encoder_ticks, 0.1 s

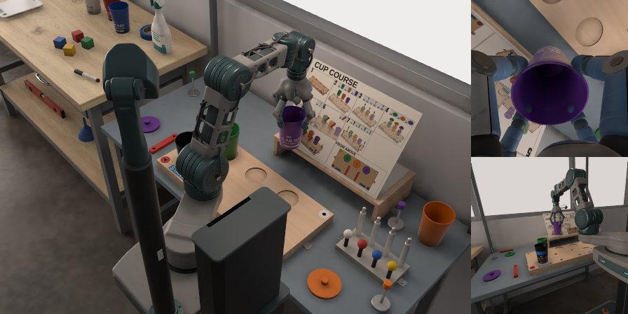R joints 56 31 15 87 0 78 -87, 172 -528 225, 0 0 -100, 100 0 0, 80, tips 0 -49 157, 50 0 157, 0 50 157, -49 0 157. Torso joints 594. Base. Camera -657 463 1226, 55 -49 -68, -67 -74 0
2684,2403,2222,3035,2047,2937,1056,80,0,-49,157,50,0,157,0,50,157,-49,0,157,594,0,0,2048

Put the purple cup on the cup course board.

2683,2402,2223,3034,2049,2937,1056,65,0,-36,154,28,3,152,1,26,151,-27,3,152,594,-47,0,2048
